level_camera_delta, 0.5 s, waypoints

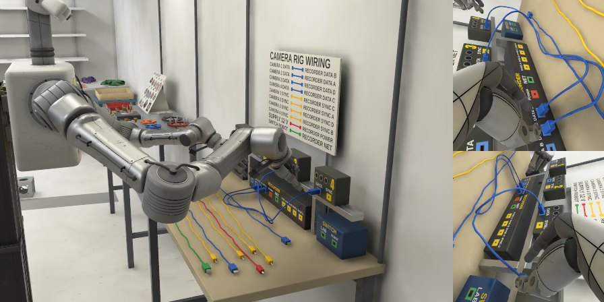R 205 462 1294, 63 77 13, -18 -1 98, 13, tips 15 30 134, 16 71 135, 7 46 78, -11 44 71. L 57 552 1690, 56 77 31, -50 2 87, 12, tips 15 -31 134, 16 -71 135, 7 -46 76, -11 -46 67. Base. Camera 652, 0 27 96, 100 0 0

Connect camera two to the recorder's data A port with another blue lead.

R462504496498535500501t499500500i500500500m500501502r500500500 L445465541501461500500t500500500i500500501m500499504r500502504 B500500500
